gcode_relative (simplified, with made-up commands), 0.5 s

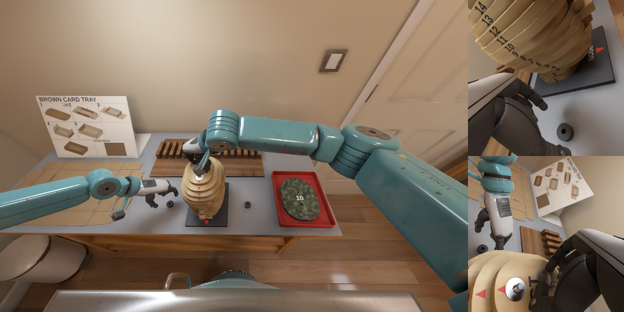R 436 114 217, 1 0 -100, 62 79 1, 9, tips 17 30 106, 18 64 107, 6 44 65. L 399 264 57, 0 0 -100, -58 82 0, 43, tips 15 -7 125, 15 -86 126, 6 -43 75. Base. Head 0 49. Camera 126 0 622, 66 0 -75, 0 -100 0

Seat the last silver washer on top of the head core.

T1 G91 G1 X0.0 Y-0.2 Z15.7 A0.0 B0.0 C0.0 S0.0
T2 G91 G1 X0.0 Y0.0 Z0.0 A0.0 B0.0 C0.0 S42.7
